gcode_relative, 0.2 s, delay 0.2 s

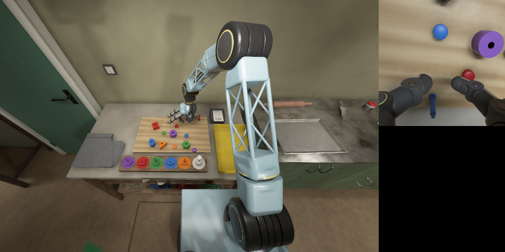R 701 223 128, -2 10 -99, -8 99 11, 26, tips 0 -26 175, 30 124 157, 0 23 178, -30 124 157. Base. Camera 16 203 924, 62 0 -78, 0 -100 0

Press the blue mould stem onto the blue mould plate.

G91 G1 X38.3 Y-1.1 Z-5.7 A-0.5 B0.0 C-2.2 S26.1
